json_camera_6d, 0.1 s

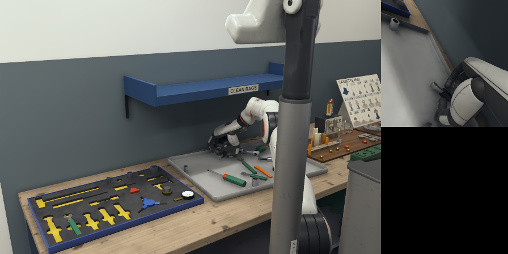R 152 135 1651, 0 90 44, -89 -20 41, 17, tips 24 40 154, 24 94 157, 9 61 105, -14 57 94, -30 56 85. Base. Camera 1436, -1 -96 -29
{"arm": {"position": [0.152, 0.135, 1.651], "rotation": [-0.454, 0.397, -0.798, -0.891, -0.198, 0.408], "gripper": 0.017, "thumb": [0.024, 0.040, 0.154], "index": [0.024, 0.094, 0.157], "middle": [0.009, 0.061, 0.105], "ring": [-0.014, 0.057, 0.094], "little": [-0.030, 0.056, 0.085]}, "base": [0.000, 0.000, 0.000]}

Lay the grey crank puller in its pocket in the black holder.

{"arm": {"position": [0.152, 0.135, 1.651], "rotation": [-0.454, 0.398, -0.798, -0.891, -0.198, 0.408], "gripper": 0.010, "thumb": [0.025, 0.045, 0.155], "index": [0.025, 0.089, 0.157], "middle": [0.009, 0.062, 0.105], "ring": [-0.014, 0.057, 0.093], "little": [-0.030, 0.056, 0.085]}, "base": [0.000, 0.000, 0.000]}
